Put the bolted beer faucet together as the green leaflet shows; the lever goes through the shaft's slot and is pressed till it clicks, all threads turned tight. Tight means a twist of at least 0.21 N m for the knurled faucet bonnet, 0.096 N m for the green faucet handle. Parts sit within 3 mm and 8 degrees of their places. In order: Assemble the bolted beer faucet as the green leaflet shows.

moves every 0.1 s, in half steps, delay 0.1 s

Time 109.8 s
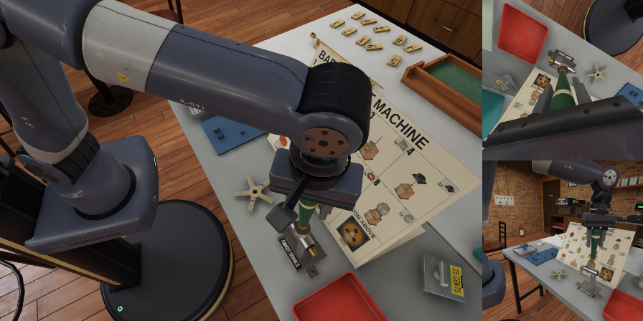C555 R520602295501600502401501511040e443516317

R500498498498380500500
R500500498498380500500
R498500500500380498500
R498500500500378498500
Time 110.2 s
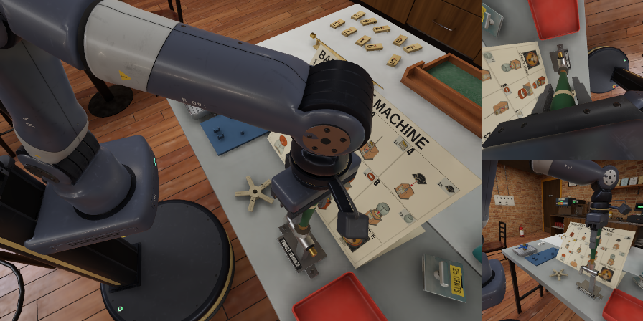C555 R520602295501600501429501429040e443516317

R498498500500380498500
R500498500500380500500
R498498500500380500500
R498500500500380498500
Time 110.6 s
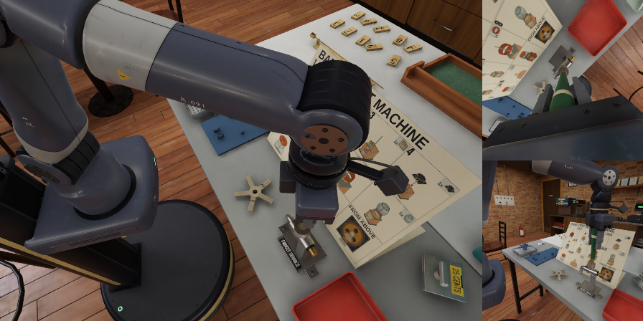C555 R520602295501600501511501401040e443516317

R498500500500378498500
R500498498498380498500
R500498500498380498500
R498498500500378498500
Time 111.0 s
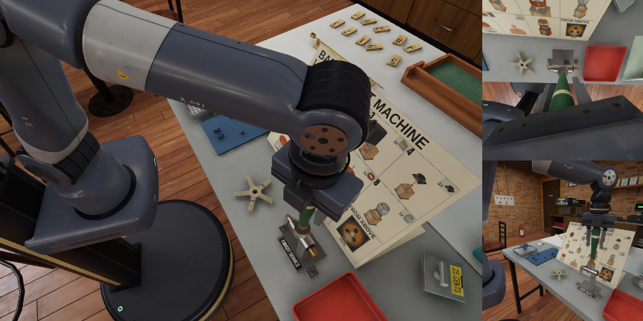C555 R520602295501600500585499447040e443516317

R498500500500380500500
R498500498500380500500
R498500500500380498500
R498498500500382498500
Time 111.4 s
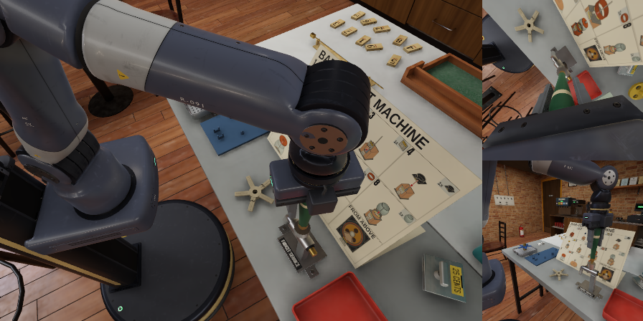C555 R520602295501600501594498533040e443516317

R498498500500382498460
R500500500500416498500
R500500500500464500500
hold
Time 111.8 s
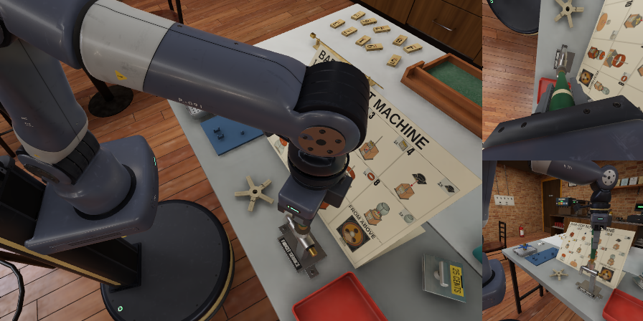C555 R520602295502600501550498587031e443516317

hold
hold
R498500500500546500500
R498500500500594500500
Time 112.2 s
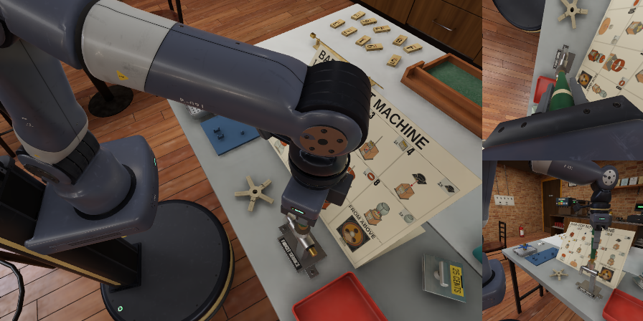C555 R520602295502600501560498580031e443516317

R498502500500610500500
R498502500500612502500
R498502500502612502500
R498502500502610502500
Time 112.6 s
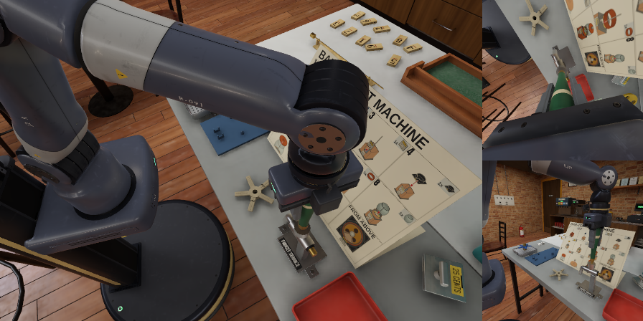C555 R520602295502600500600498509031e442516317

R498504500502610502500
R498504500500612502500
R496504501500612502500
R496504501502614502500
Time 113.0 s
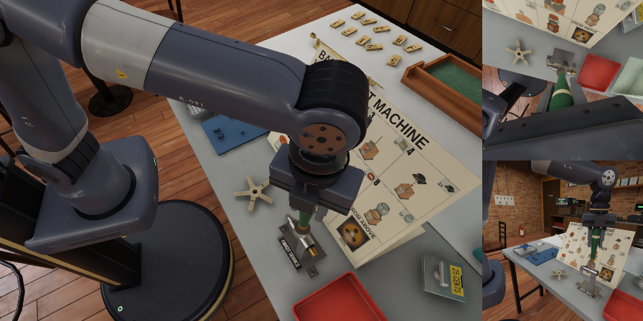C555 R520602295502600499574498433031e442516318

R496504501505612503500
R496504503505612503500
R498504502502612502500
R498504502502612502500
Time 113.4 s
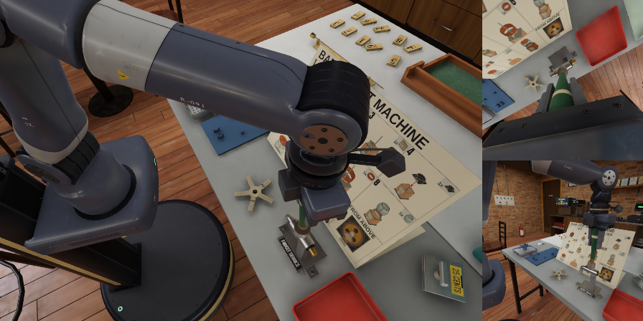C555 R520602295501600500500500400031e443516317

R498504502502612502500
R498504502502612502500
R500504502502612500500
R500504500502612500500
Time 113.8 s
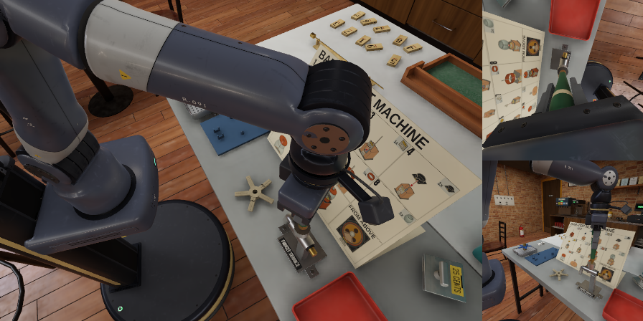C555 R520602295500600500426500433031e443517317

R500504500502612500500
R500504500502612500500
R500504502502612500500
R500504500502610500500
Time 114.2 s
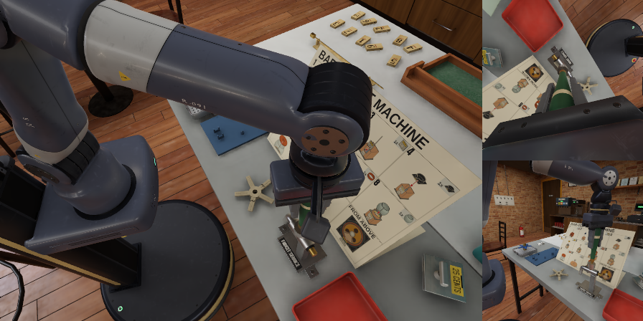C555 R520602295501600501401501511031e443517317

R500504500502610500500
R498504500500614502500
R498504500500612502500
R498504500502612502500
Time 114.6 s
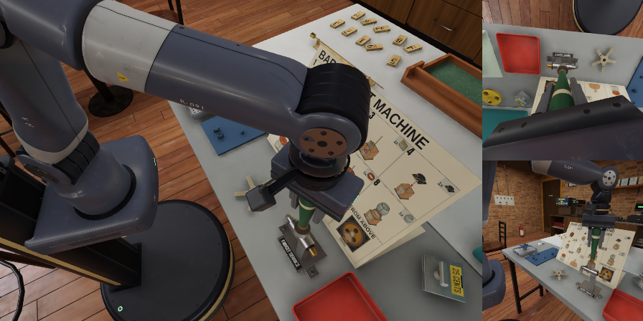C555 R520602295502600501441500581031e443516317

R498502500502612502500
R498502502502604502500
R498502502502566502500
hold
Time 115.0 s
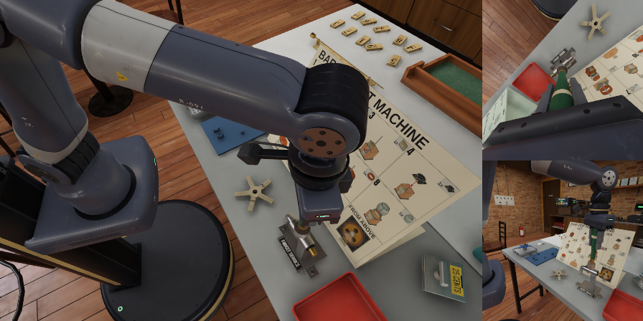C555 R520602295502600501506499600031e443516317

hold
hold
R498502502502500500510
R498502502502500500509
hold
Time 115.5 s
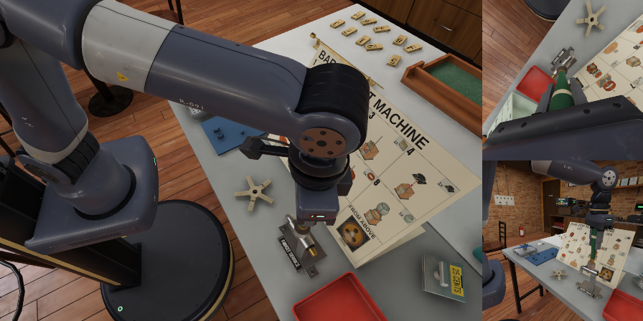C555 R520602295502600501508499600036e443516317

hold
R498498498500472500500
R498498498500424500500
R498498500500392498500
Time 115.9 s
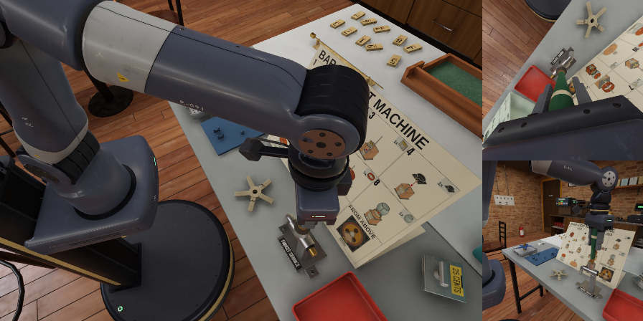C555 R520602295502600502492499600040e443516317

R498498500500382498500
R498498500500382498500
R500498500500380498500
R500498500500380498500
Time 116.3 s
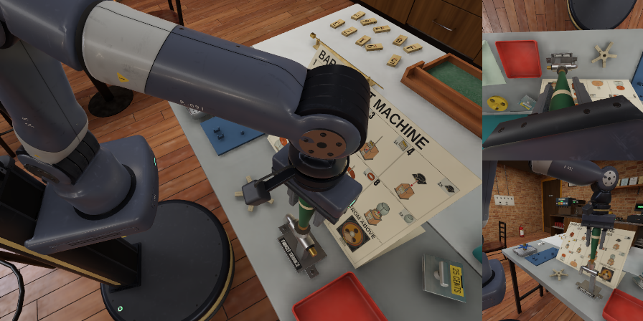C555 R520602295501600502418500558040e443516317

R498498500498380498500
R498500500498380498500
R498500500500380500500
R498500498500380500500
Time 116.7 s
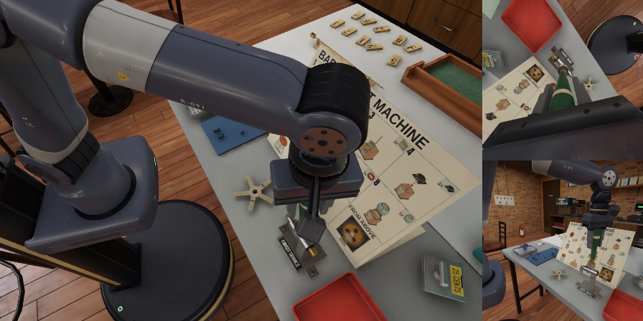C555 R520602295501600501404501472040e443517317

R500498498500380498500
R498498500500380498500
R498498500500380500500
R498498500500380500500
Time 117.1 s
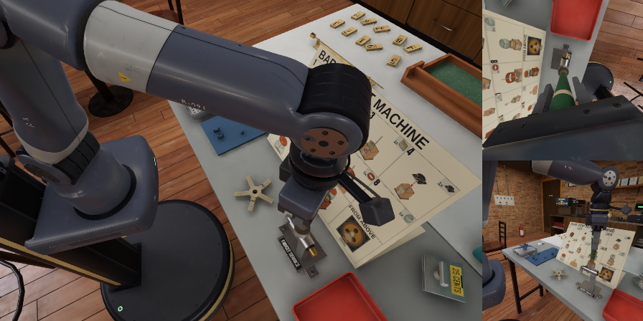C555 R520602295501600501462501407040e443517317

R500500500500380498500
R500500500500380498500
R498498500500382498500
R498498500500380498500
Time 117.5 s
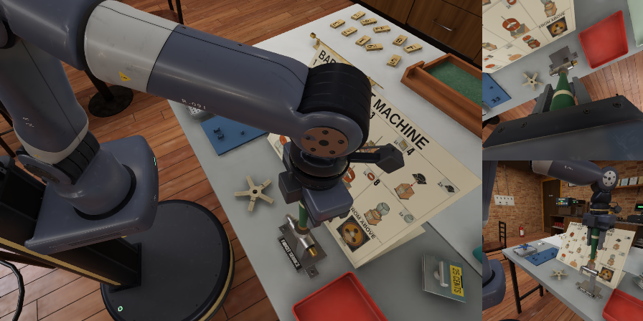C555 R520602295501600501549500413040e443516317

R498500498498380498500
R500500498498380498500
R500498500500382498500
R498498500500382498500
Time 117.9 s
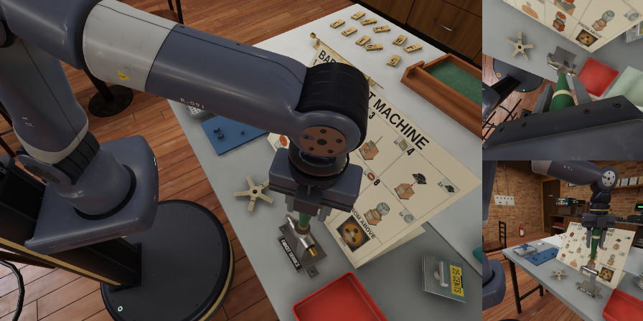C555 R520602295502600500599498485040e443516317

R498500500500380498500
R498500500500380500500
R498500500498382500500
R498498500500408498460
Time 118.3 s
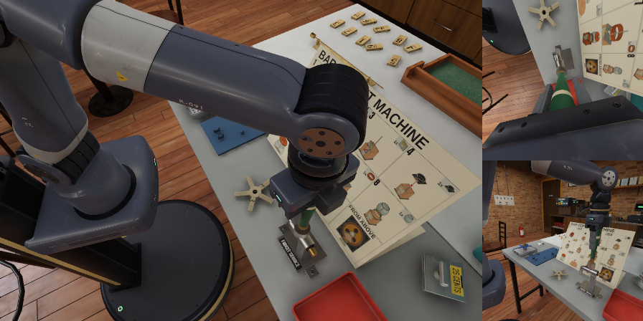C555 R520602295502600501574498567040e443516317

R498498500500454498500
R498498500500488500500
hold
R500500500
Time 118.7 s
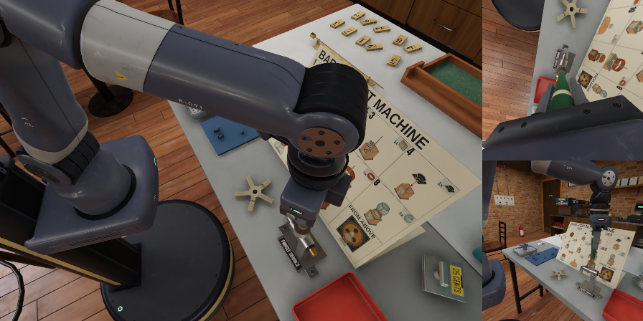C555 R520602295502600501549498587031e443516317

hold
hold
R498500500500546500500
R498500500500592500500
R498502500500610500500
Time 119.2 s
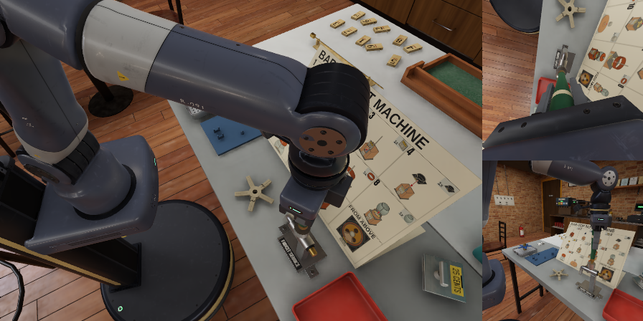C555 R520602295502600501569498573031e443516317

R498502500500610502500
R498502500502612502500
R498504498502610502500
R498504498500612502500
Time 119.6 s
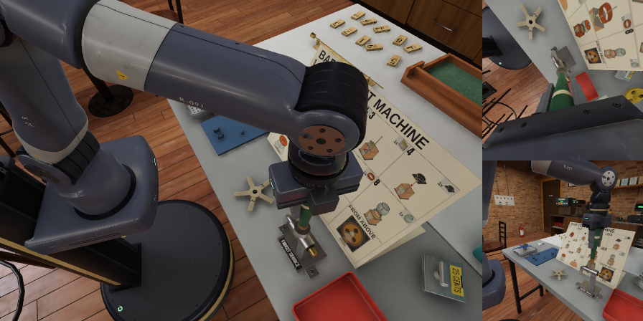C555 R520602295502600500600498499031e443516317

R498504500500612502500
R498504500502612502500
R496504501502612502500
R496504503503612504500
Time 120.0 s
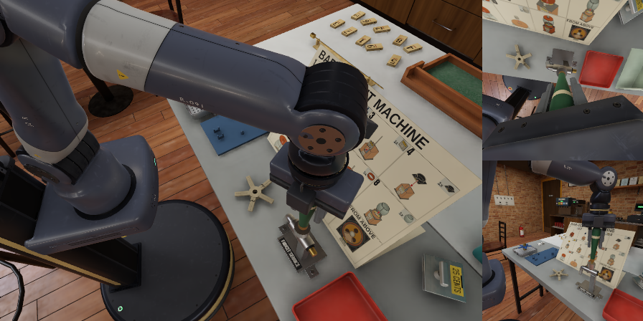C555 R520602295502600500566498425031e443516317

R496504503503612504500
R498504502502612502500
R498504502504612501500
R498504502504610501500
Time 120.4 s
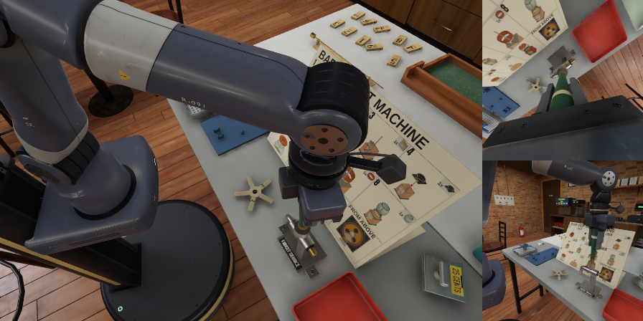C555 R520602295501600499489499401031e443517317

R498504502502610502500
R500504502502610500500
R500504502502612500500
R500504502502612500500
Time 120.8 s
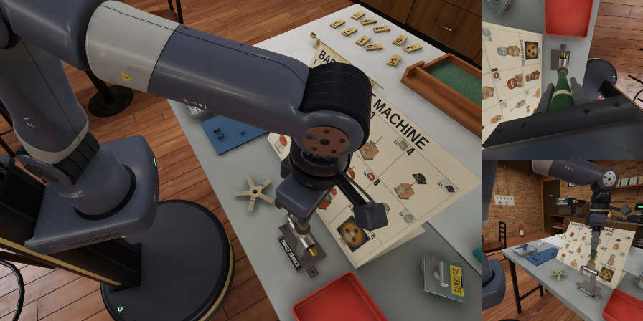C555 R520602295500600500419500441031e443517317

R500504502502612500500
R500504500502610500500
R500504500502612500500
R500504500500612500500
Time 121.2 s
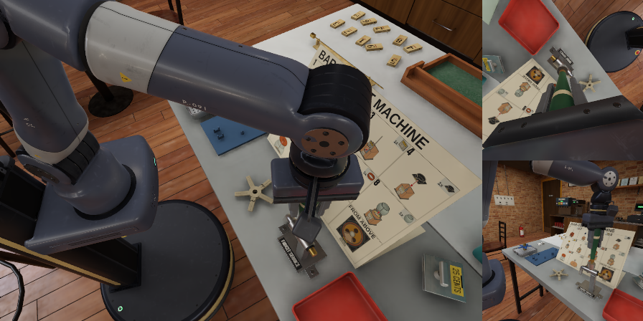C555 R520602295501600502402500520031e443517317

R500504500500612500500
R500504500500612502500
R498504500502612502500
R498504500502612502500
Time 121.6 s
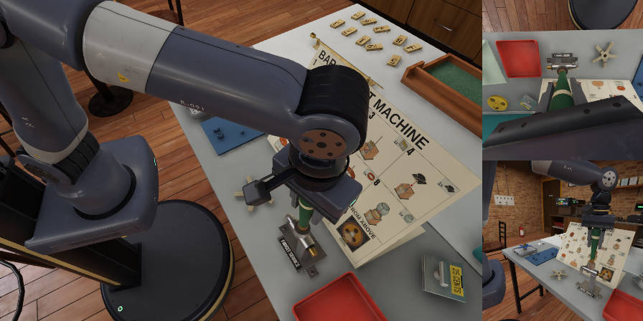C555 R520602295502600501449500586031e443516317

R498504502502604502500
R498504502502564502500
R498504502502524502500
hold
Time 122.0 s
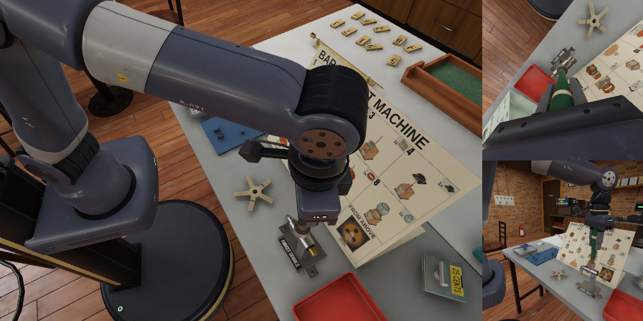C555 R520603295502600501507499600031e443516317

hold
R500500500500500500500
hold
hold
hold
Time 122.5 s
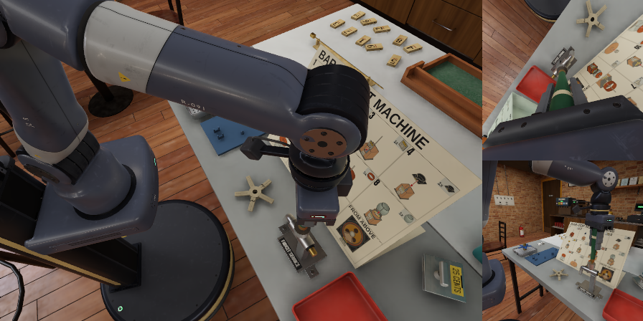C555 R520603295502600501508499600031e443517317

R498500500500500500510
R498500500500500500509
hold
hold
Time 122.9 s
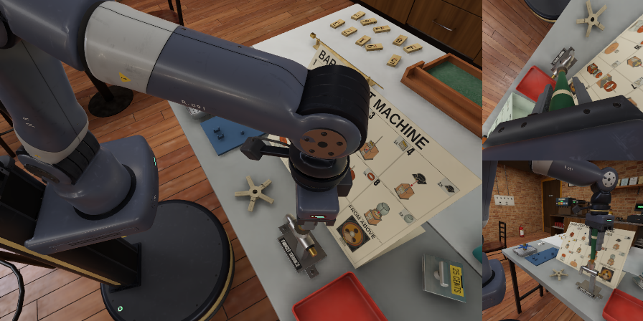C555 R520603295502600501508499600040e443517317

R498498500500496500500
R498498500502460500500
R498500502502414498500
R498500500500388498500
R498498500500382498500
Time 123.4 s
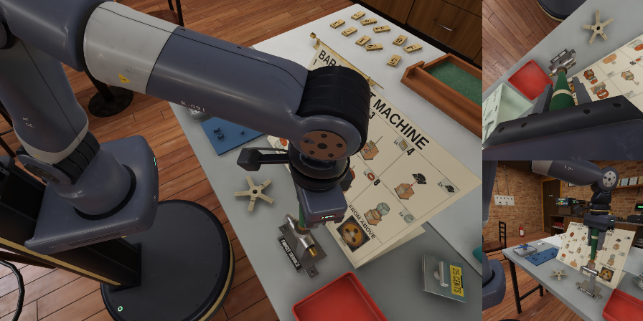C555 R520603295502600502467499594040e443516317

R498498500500382500500
R498498500500382500500
R498498500500382498500
R498500500500382498500
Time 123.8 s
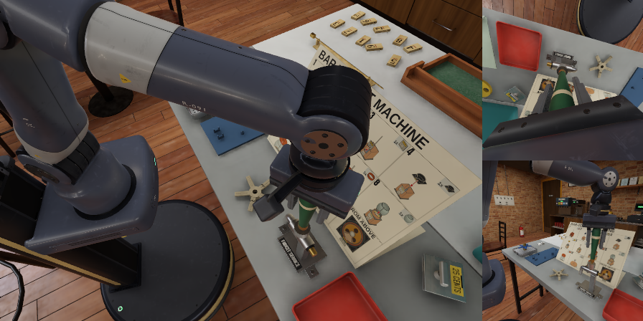C555 R520602295501600502406500534040e443517317

R498500500500382498500
R500500500500382498500
R500498498500382498500
R498498498500384498500
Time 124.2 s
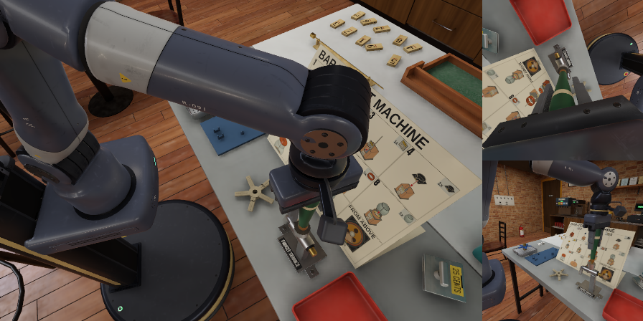C555 R520603295501600502414502449040e443517317

R498500500498384500500
R498500500498382500500
R500498500500382498500
R498498498500384498500
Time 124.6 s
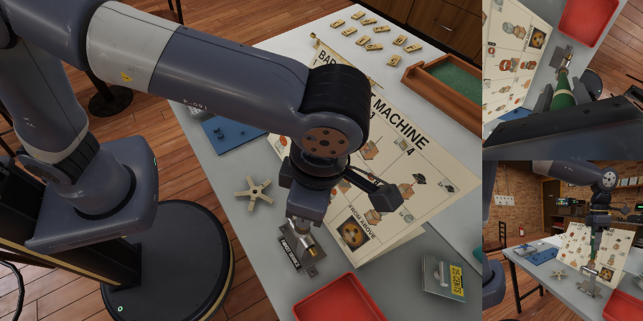C555 R520603295500600500485501401040e443517317

R498500500500382498500
R498500500500384500500
R498498500500384500500
R500498500500386498460
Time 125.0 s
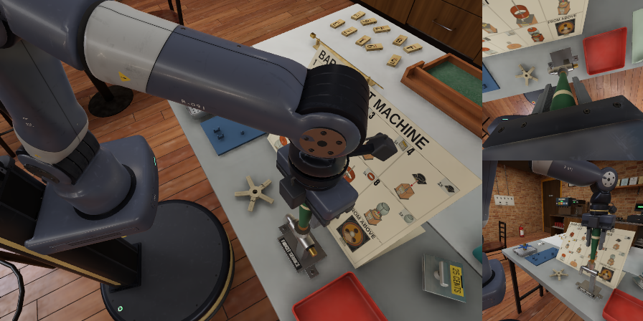C555 R520603295501600501566500425040e443517317

R500498500500422498500
hold
R498500500500494500500
hold
